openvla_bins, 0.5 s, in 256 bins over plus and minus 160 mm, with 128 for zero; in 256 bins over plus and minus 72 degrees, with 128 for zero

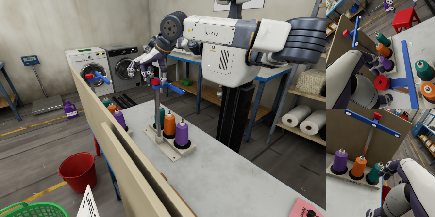R -144 -193 961, -5 98 19, -90 4 -43, 73, tips 15 3 124, 24 91 126, 6 91 125, -10 40 66, -22 39 59. L -29 -109 641, 5 87 49, 79 27 -55, 47, tips 15 -16 124, 24 -77 125, 6 -78 125, -10 -40 65, -22 -39 56. Camera 535, -4 -87 -49

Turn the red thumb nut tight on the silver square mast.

128 128 128 128 128 128 195 128 128 128 128 128 128 128 128 128 128 128 128 128 128 128 128 128 129 124 53 85 125 128 128 128 128 128 128 128 128 128 128 128 128 128 128 130
